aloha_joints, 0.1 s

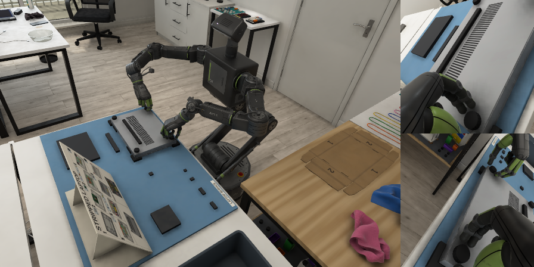R joints 83 48 -82 93 114 -68 -52, 472 -146 59, 0 0 -100, -3 100 0, 31, tips 15 24 124, 23 70 125, 6 70 125, -10 40 66, -22 39 60. L joints 93 55 -95 119 67 -56 40, 469 149 59, 0 0 -100, -85 52 0, 31, tips 15 -24 124, 24 -69 125, 6 -70 125, -10 -40 66, -21 -39 60. Torso joints 257. Base. Camera 983 1070 954, -46 -62 -64, -83 55 7
[1.616, 0.964, -1.665, 2.074, 1.164, -0.977, 0.693, 0.32, 0.015, -0.024, 0.124, 0.024, -0.069, 0.125, 0.006, -0.070, 0.125, -0.010, -0.040, 0.066, -0.021, -0.039, 0.060, 1.455, 0.835, -1.438, 1.621, 1.987, -1.193, -0.908, 0.33, 0.015, 0.024, 0.124, 0.023, 0.070, 0.125, 0.006, 0.070, 0.125, -0.010, 0.040, 0.066, -0.022, 0.039, 0.060, 0.257, 0.000, 0.000, 0.000]

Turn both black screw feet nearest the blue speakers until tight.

[1.616, 0.963, -1.664, 2.072, 1.168, -0.975, 0.686, 0.23, 0.015, -0.030, 0.124, 0.024, -0.065, 0.125, 0.006, -0.066, 0.125, -0.010, -0.041, 0.065, -0.022, -0.039, 0.059, 1.455, 0.836, -1.439, 1.624, 1.985, -1.190, -0.903, 0.25, 0.015, 0.028, 0.124, 0.023, 0.066, 0.125, 0.006, 0.065, 0.125, -0.010, 0.040, 0.066, -0.021, 0.039, 0.060, 0.257, 0.000, 0.000, 0.000]
